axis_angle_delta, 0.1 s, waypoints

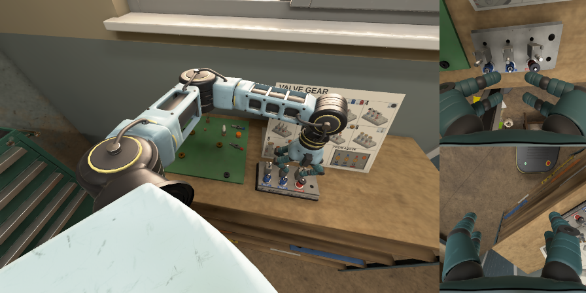R 376 -264 304, 0 0 -100, 0 100 0, 112, tips 19 -66 131, 19 66 131, -19 66 131, -19 -66 131. L 450 123 127, 1 0 -100, 57 -82 0, 31, tips 19 23 109, 19 -23 109, -19 -23 109, -19 23 109. Base. Head 51 50. Camera 102 58 566, 40 50 -77, 78 -63 0

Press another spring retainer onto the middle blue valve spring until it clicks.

right position: 0.0 0.0 0.0; rotation: -0.99 -0.16 -0.02 0.1
left position: -2.6 8.6 -1.6; rotation: 0.02 0.03 -1.00 6.2; gripper: 3.2; thumb: 0.0 0.1 0.0; index: 0.0 -0.1 0.0; middle: 0.0 -0.1 0.0; ring: 0.0 0.1 0.0
base: 0.0 0.0 0.0
head: -0.3 0.0
